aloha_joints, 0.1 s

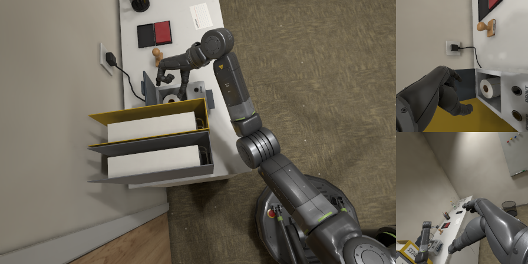R joints 78 54 -17 137 73 -67 103, 411 -109 442, 21 93 -32, 96 -14 23, 96, tips 15 -12 123, 21 106 124, 4 106 125, -13 107 122, -28 104 102. L joints 73 21 4 58 -44 -98 -1, 576 578 165, -52 43 -74, -64 -76 0, 45, tips 15 -6 124, 15 -88 125, 6 -43 74, -10 -40 66, -21 -39 59. Torso joints 164. Camera 252 487 801, 25 3 -97, -13 -99 -6
[1.275, 0.369, 0.065, 1.018, -0.773, -1.711, -0.013, 0.47, 0.015, -0.006, 0.124, 0.015, -0.088, 0.125, 0.006, -0.043, 0.074, -0.010, -0.040, 0.066, -0.021, -0.039, 0.059, 1.363, 0.951, -0.292, 2.393, 1.279, -1.164, 1.793, 1.00, 0.015, -0.012, 0.123, 0.021, 0.106, 0.124, 0.004, 0.106, 0.125, -0.013, 0.107, 0.122, -0.028, 0.104, 0.102, 0.164]

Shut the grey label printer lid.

[1.417, 0.365, -0.043, 0.837, -0.861, -1.715, -0.047, 0.47, 0.015, -0.006, 0.124, 0.015, -0.087, 0.125, 0.006, -0.043, 0.074, -0.010, -0.040, 0.066, -0.022, -0.039, 0.059, 1.363, 0.951, -0.292, 2.393, 1.280, -1.164, 1.793, 1.00, 0.015, -0.012, 0.123, 0.021, 0.106, 0.124, 0.004, 0.106, 0.125, -0.013, 0.107, 0.122, -0.028, 0.104, 0.102, 0.164]
